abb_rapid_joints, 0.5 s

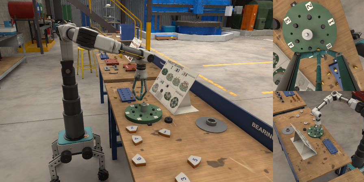R joints 101 78 -119 92 -89 70 75, 450 -466 897, 0 1 -100, -48 88 1, 0, tips 0 -3 200, 6 4 199, -5 4 200. Torso joints 417. Base. Camera 66 -1619 1434, 28 89 -37, 96 -29 1
MoveAbsJ [100.7,78.3,-119.2,92.5,-88.6,70.5,74.6], vmax, fine, tool0;
g_MoveTo 0.0;
Set_thumb [0.0,-3.3,199.6];
Set_index [5.5,3.7,199.3];
Set_middle [-4.6,4.0,200.0];
Set_torso [416.6];
Set_base [0.0,0.0,0.0];

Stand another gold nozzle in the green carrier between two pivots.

MoveAbsJ [106.7,80.9,-113.1,95.2,-88.0,82.5,74.9], vmax, fine, tool0;
g_MoveTo 9.9;
Set_thumb [0.0,10.1,194.3];
Set_index [-9.8,-6.2,192.2];
Set_middle [12.6,-7.0,191.9];
Set_base [0.2,0.3,0.0];
